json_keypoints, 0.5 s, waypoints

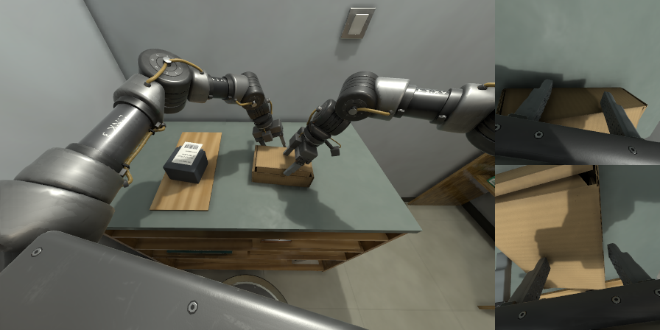R 542 -22 92, -3 39 -92, -99 -13 -2, 83. L 655 30 45, 5 -42 -91, 12 -90 42, 70. Base. Head 14 49. Camera 126 20 532, 63 16 -76, 25 -97 0
{"right": {"points": [544.9, -69.3, 202.4, 592.7, -15.8, 93.2, 490.4, -29.0, 90.7]}, "left": {"points": [648.2, 80.4, 153.4, 659.9, -10.3, 63.6, 649.5, 70.7, 25.6]}, "base": [0.0, 0.0, 0.000], "head": [0.248, 0.859]}

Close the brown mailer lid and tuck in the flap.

{"right": {"points": [540.4, -69.8, 188.0, 591.9, -16.2, 77.3, 476.6, -31.0, 77.6]}, "left": {"points": [648.2, 80.3, 153.3, 660.0, -10.4, 63.5, 649.6, 70.5, 25.5]}, "base": [-0.1, 0.0, 0.000], "head": [0.246, 0.859]}
